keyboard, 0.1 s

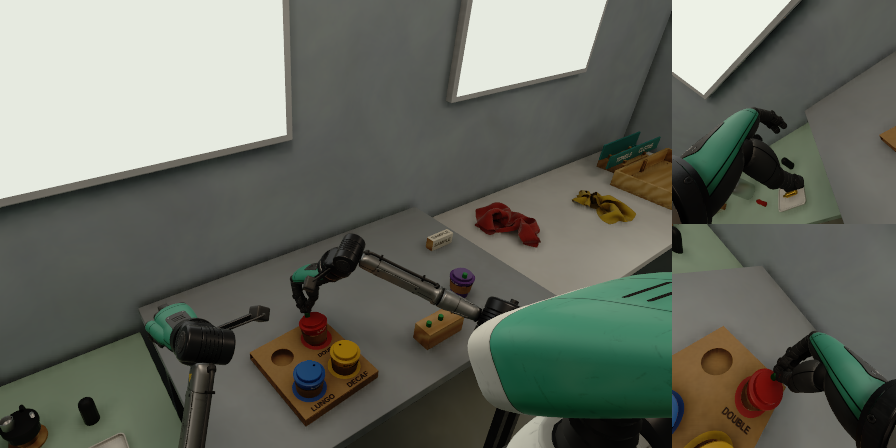R -48 749 807, 1 100 -1, -79 1 62, 0, tips 15 44 124, 23 51 125, 6 51 126, -10 42 58, -22 41 53. L -259 642 590, -22 94 26, 59 34 -73, 80, tips 15 1 124, 24 -94 125, 7 -94 125, -10 -40 66, -22 -39 59. Base. Camera 852, 1 54 84, 100 -3 0

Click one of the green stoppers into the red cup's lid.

-
